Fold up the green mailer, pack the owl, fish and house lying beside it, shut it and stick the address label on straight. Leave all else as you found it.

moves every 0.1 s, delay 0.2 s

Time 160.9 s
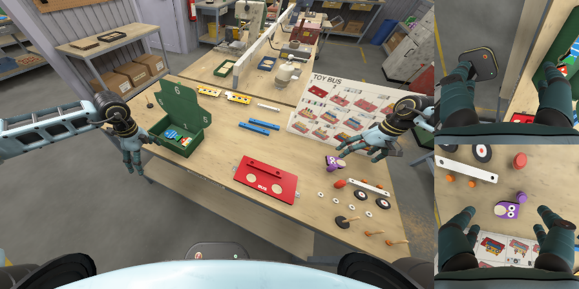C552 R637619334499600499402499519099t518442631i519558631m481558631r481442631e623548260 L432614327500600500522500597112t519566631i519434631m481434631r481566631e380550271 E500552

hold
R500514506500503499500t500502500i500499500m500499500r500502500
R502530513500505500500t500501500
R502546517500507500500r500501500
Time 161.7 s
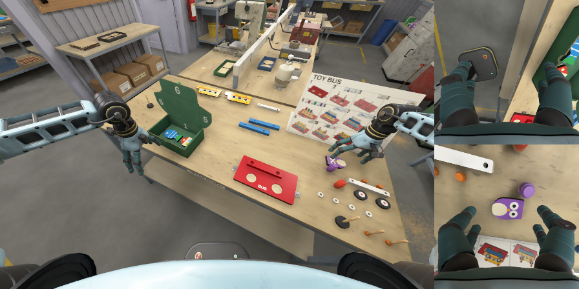C552 R638632339499600499403500525097t518443631i519557631m481557631r481444631e619552270 L432614327500600500522500597112t519566631i519434631m481434631r481566631e380550271 E500552

R500518498
hold
hold
hold
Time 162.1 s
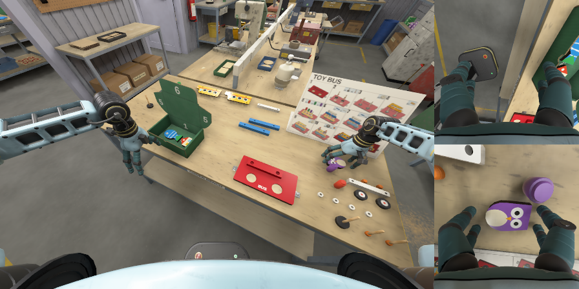C552 R639645341500600500404500527097t518443631i519556631m481557631r481444631e615557275 L432614327500600500522500597112t519566631i519434631m481434631r481566631e380550271 E500552

hold
hold
R499499499
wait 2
Rt500513500i500489500m500488500r500512500
R499498498
Rt500512500i500489500m500489500r500512500
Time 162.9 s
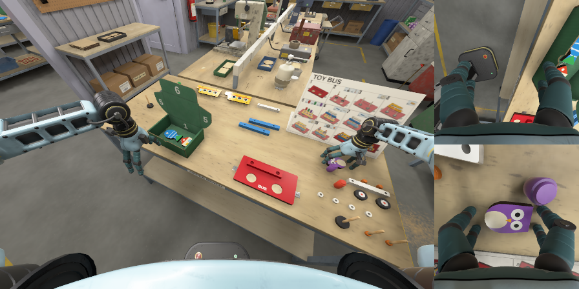C552 R639645341500600500404500527096t518444631i519556631m481556631r481444631e615558275 L432614327500600500522500597112t519566631i519434631m481434631r481566631e380550271 E500552

Rt500511500i500489500m500489500r500512500
R499499499t500505500i500489500m500490500r500505500
Rt501500500i500501500m500501500r500505500
Rt500504500i500496500m500496500r500505500
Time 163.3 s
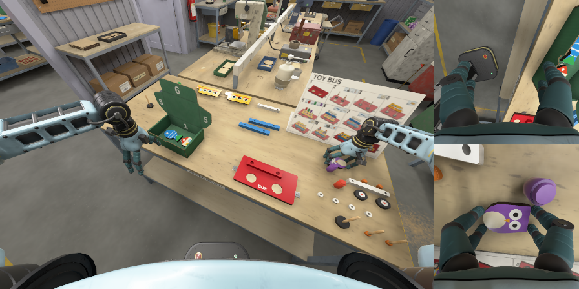C552 R638645341500600500404500527070t518458631i519544631m481544631r481457631e615557275 L432614327500600500522500597112t519566631i519434631m481434631r481566631e380550271 E500552

Rt500510499i500489499m500488499r500513499
Rt500515499i500479498m500479498r500520498
Ri500477497m500477497r500521497
Rt500514499i500478498
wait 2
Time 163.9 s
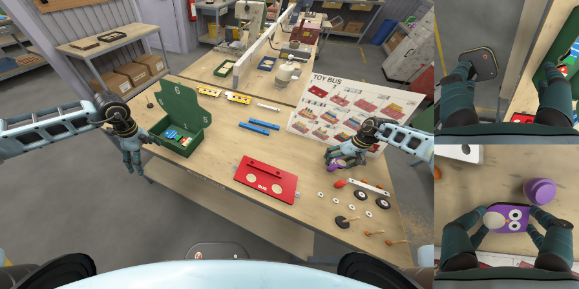C552 R638645341500600500404500527066t519461631i519543631m481542631r481460631e615557275 L432614327500600500522500597112t519566631i519434631m481434631r481566631e380550271 E500552

R499482499
R499464499
R497444499500499500500
R492437499500498500500
R478443501500493500500
R462456504500488500500
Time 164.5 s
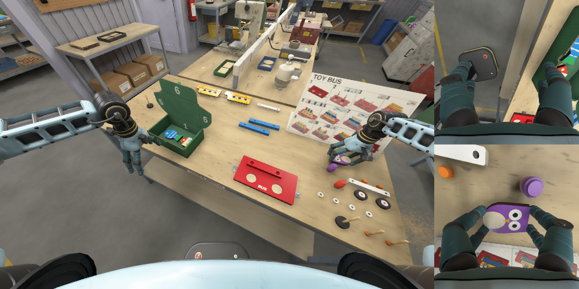C552 R638632341500600500404500526066t519461631i519543631m481542631r481460631e619551269 L432614327500600500522500597112t519566631i519434631m481434631r481566631e380550271 E500552

R443473507499481500500
R430485508499477501500e495489509
R422493508499474501500
R420495507500473501500
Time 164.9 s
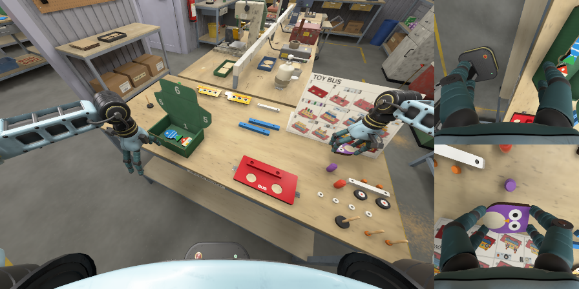C552 R624618343501600500401501511066t519461631i519543631m481542631r481460631e619547268 L432614327500600500522500597112t519566631i519434631m481434631r481566631e380550271 E500552

R419496504500472501500
R419496502500471501500
R419496499500470501500
R419496497500469501500e479492528
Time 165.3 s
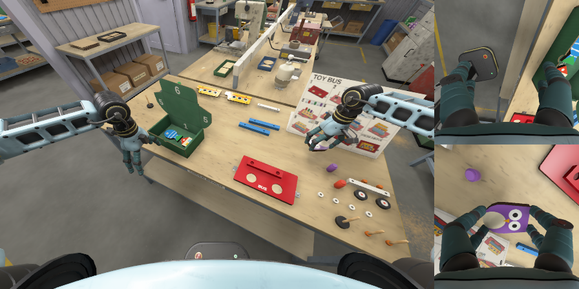C552 R601617345501600500401501483066t519461631i519543631m481542631r481460631e617545272 L432614327500600500522500597112t519566631i519434631m481434631r481566631e380550271 E500552

R418496494500469501500e475491530
R419496492499468501500
R419496490499467501500
R420496488500467501500
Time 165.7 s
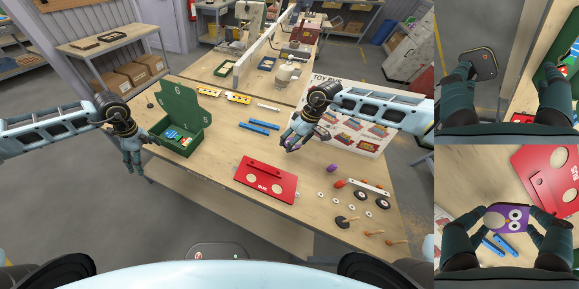C552 R573616345501600500414501449066t519461631i519543631m481542631r481460631e611542280 L432614327500600500522500597112t519566631i519434631m481434631r481566631e380550271 E500552

R420496485500467501500
R421496483500467501500e459495529
R421496480500466501500e454494528
R423496478500467501500t499513499i501478498m501478498r501520498
